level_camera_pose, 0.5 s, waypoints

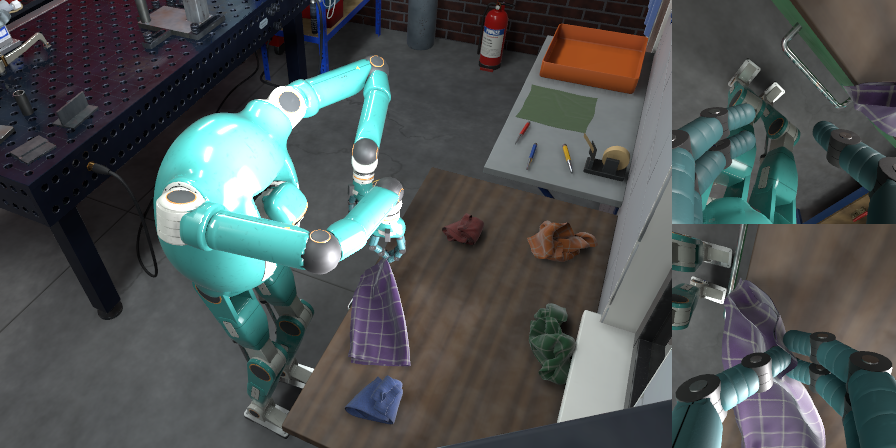R 91 1186 1079, 1 100 0, 100 -1 -9, 0, tips 0 -4 141, 12 8 145, -12 7 145. L 18 1205 1232, -9 98 -19, 29 -16 -94, 43, tips 0 31 146, 12 -29 147, -12 -29 147. Base. Camera 2078, -3 70 71, 100 4 0
R523796520501600500600499491000t500500500i500500500m500500500 L505801558491598481529484406043t500500500i500500500m500500500 B500500500

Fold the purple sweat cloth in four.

R520791519501600499600499491000t500514493i500485493m500486493 L507801559489594467557479421043t500499500m500501500
